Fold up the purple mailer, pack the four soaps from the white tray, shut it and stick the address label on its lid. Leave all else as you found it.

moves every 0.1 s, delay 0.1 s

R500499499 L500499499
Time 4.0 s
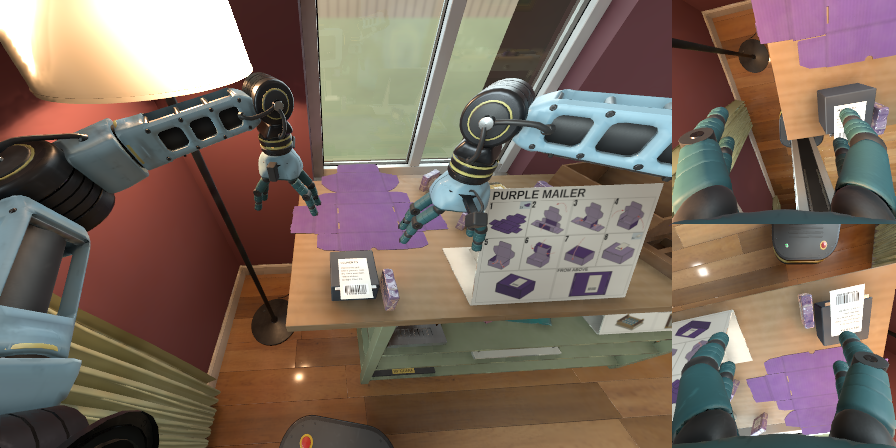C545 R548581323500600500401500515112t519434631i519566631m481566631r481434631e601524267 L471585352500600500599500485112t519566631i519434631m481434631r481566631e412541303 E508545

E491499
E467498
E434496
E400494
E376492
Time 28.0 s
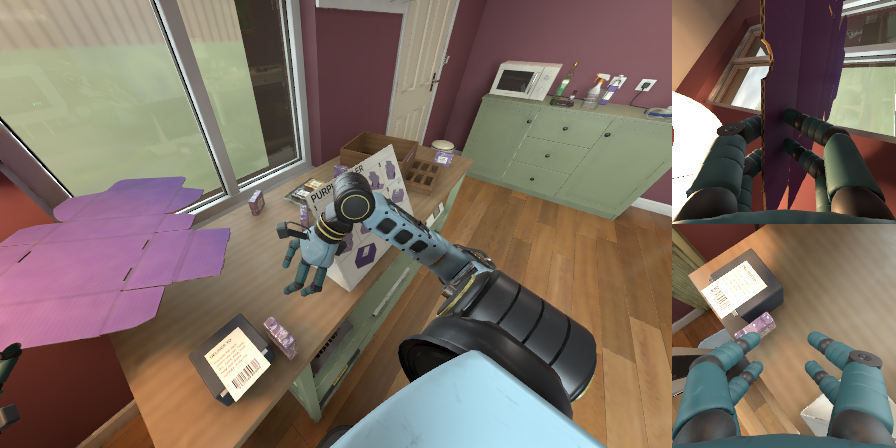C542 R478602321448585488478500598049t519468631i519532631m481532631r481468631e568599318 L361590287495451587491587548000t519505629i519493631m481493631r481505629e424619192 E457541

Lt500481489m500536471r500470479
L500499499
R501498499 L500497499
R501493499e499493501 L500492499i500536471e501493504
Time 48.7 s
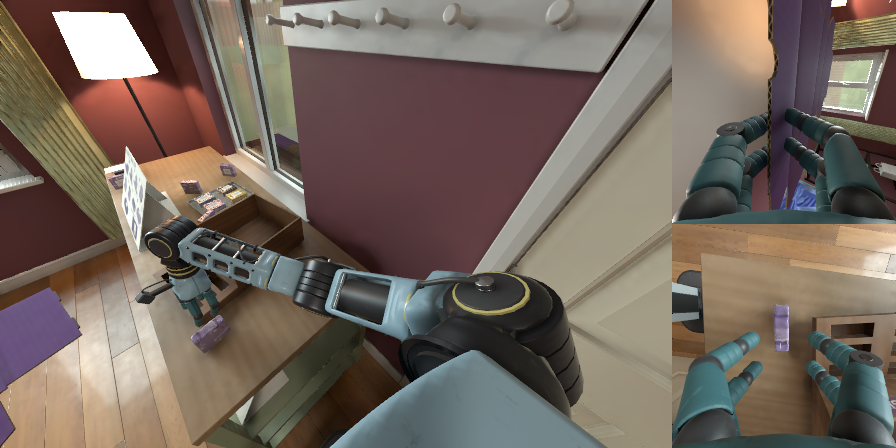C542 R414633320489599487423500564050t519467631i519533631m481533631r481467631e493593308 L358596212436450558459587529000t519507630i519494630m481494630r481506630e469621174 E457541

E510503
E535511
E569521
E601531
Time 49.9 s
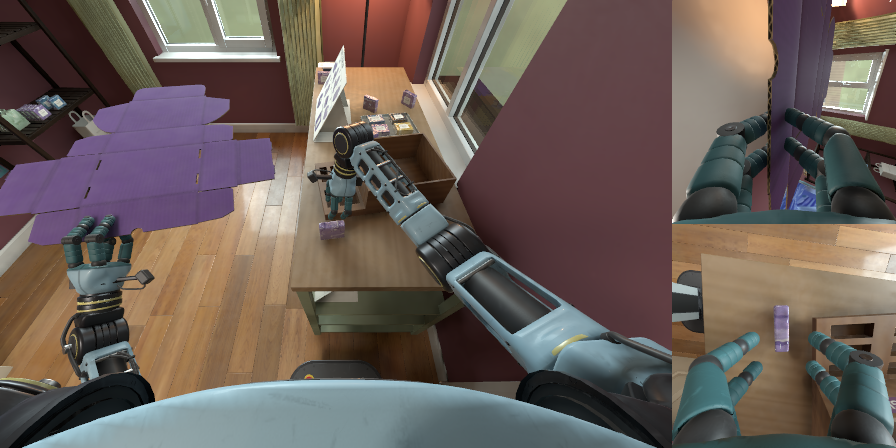C555 R499628355483599498487500599050t519467631i519533631m481533631r481467631e549588293 L384591315492450586490587549000t519507630i519494630m481494630r481506630e440616211 E500554

Lm500537463r500474483
Lm500538464r500473483
Rt500501500i500499500m500499500r500501500 Lm500537464r500474483
R500506498t500502500i500497500m500497500r500503500 Lr500472484
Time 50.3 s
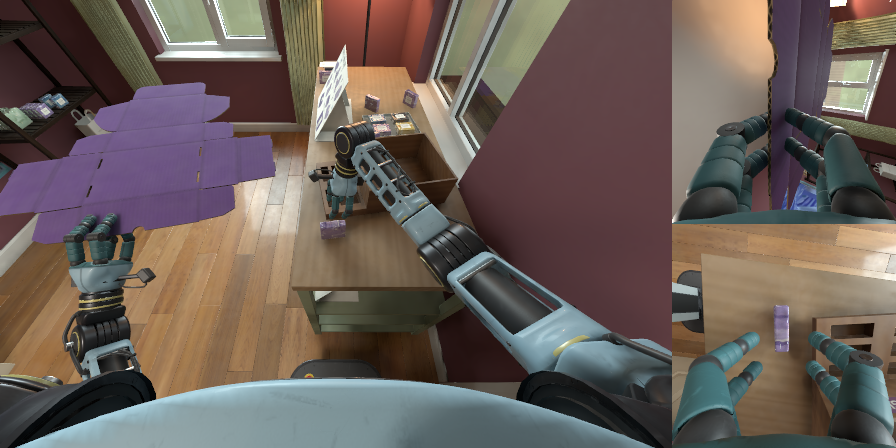C555 R500628355483599498487500599050t519467631i519533631m481533631r481467631e549588293 L384591315493450586491587549000t519507630i519494630m481494630r481507630e440616211 E500554

R498516497t500507499i500490499m500490499r500510499 Lm500536464
R495530496t500503500i500496500m500496500r500504500 Lm500538465
R492543494t500508498i500489498m500489498r500511498
R492548495t500499501i500502501m500502501r500498501
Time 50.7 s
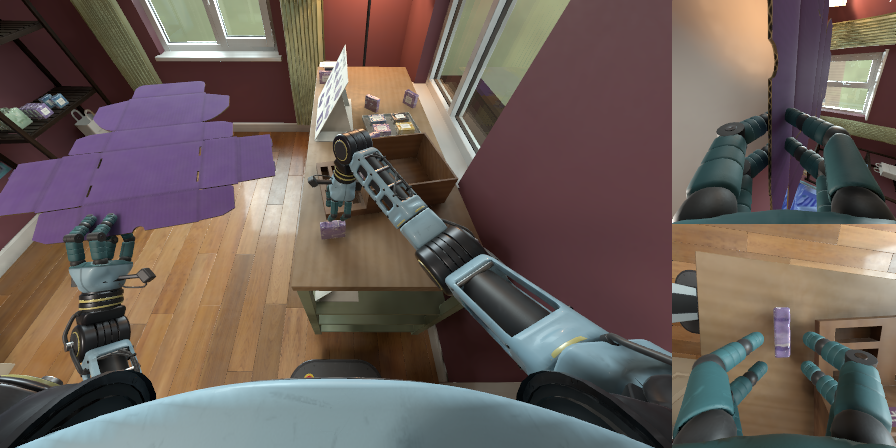C555 R499634355483599498487500599040t519471631i519527630m481527631r481473630e549590292 L384591315493450586491587549000t519507630i519494630m481494630r481507630e440616211 E500554

R494547496
R497540497t500496501
R500532498m500503500
R501521498
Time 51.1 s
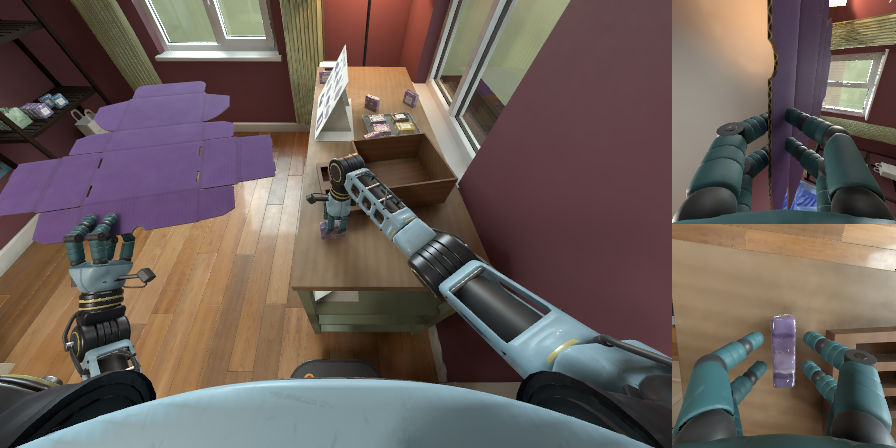C555 R496649354483599497487500599042t519471631i519528631m481528631r481472631e546592290 L384591315493450586491587549000t519507630i519494630m481494630r481507630e440616211 E500554

R501511498i500501500r500499500
R501504499
Rt500502500i500499500m500499500r500502500
Rt500512500i500488500m500488500r500512500
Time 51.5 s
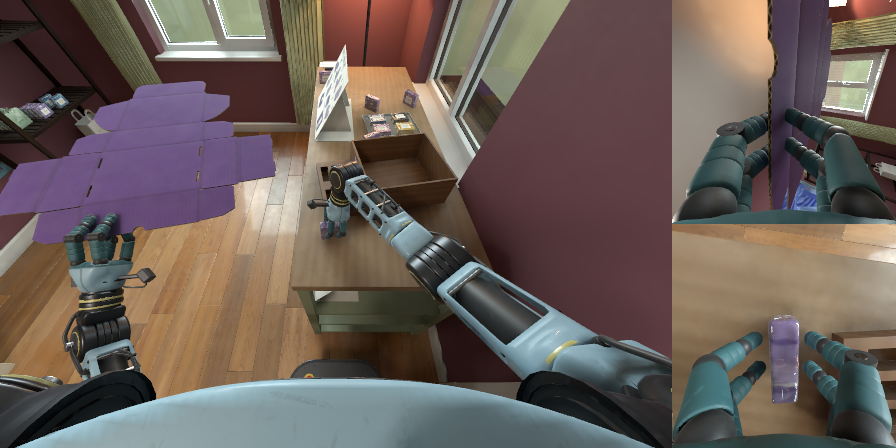C555 R497653354483599498487500599043t519470631i519529631m481529631r481471631e545592289 L384591315493450586491587549000t519507630i519494630m481494630r481507630e440616211 E500554

Rt500512500
Rt500513500i500487500m500488500r500513500
Rt500502499i500497499m500498499r500503499
Rt500506498i500491497m500492497r500509497
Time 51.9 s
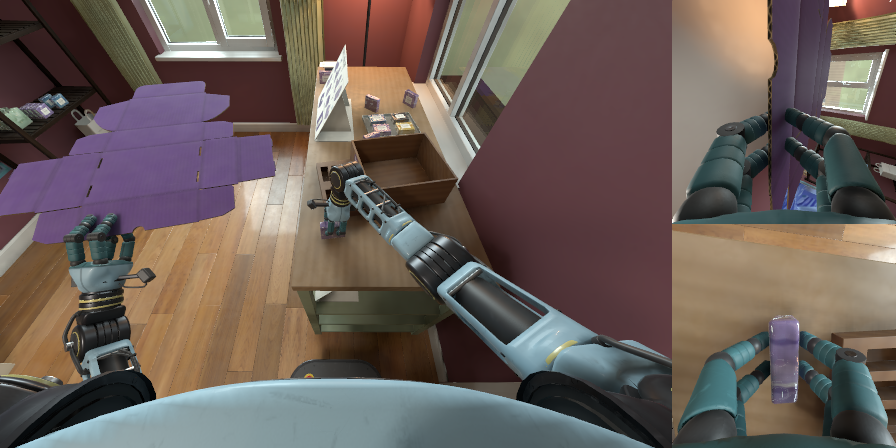C555 R497653354483599498487500599023t519481632i519520632m481520632r481481632e545592289 L384591315493450586491587549000t519507630i519494630m481494630r481507630e440616211 E500554

Rt500510495i500483493m500484493r500516493
Rt500513495i500480492m500481492r500519492
Rt500512495
hold
